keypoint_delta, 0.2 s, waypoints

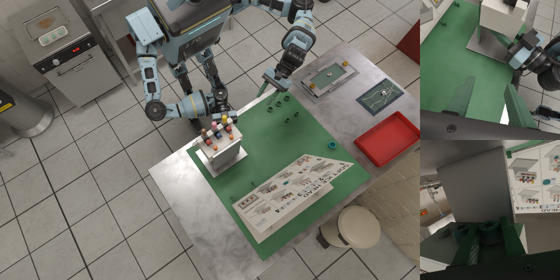R 19 1059 437, 16 2 -99, 99 1 16, 31. L 173 959 573, -48 75 -46, -69 0 72, 45. Base. Camera 1180, -6 93 38, 100 6 0

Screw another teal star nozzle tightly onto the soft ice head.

R499499500532499505472499495 B500500500
